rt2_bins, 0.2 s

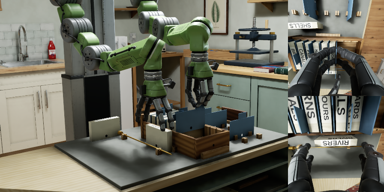R 580 -119 110, 0 0 -100, 100 0 0, 126, tips 18 -74 147, 18 74 146, -18 74 147, -18 -74 147. L 637 41 164, -2 2 -100, 100 0 -2, 0, tips 18 7 146, 18 -6 147, -18 -6 146, -18 7 146. Base. Camera 1612 -866 446, -81 56 -19, 57 82 -3

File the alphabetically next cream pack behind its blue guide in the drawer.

0 128 128 127 128 128 128 1 128 128 128 128 128 128 128 128 128 128 128 128 128 128 123 128 128 128 255 128 128 128 128 128 128 128 128 128 128 128 128 128 128 128
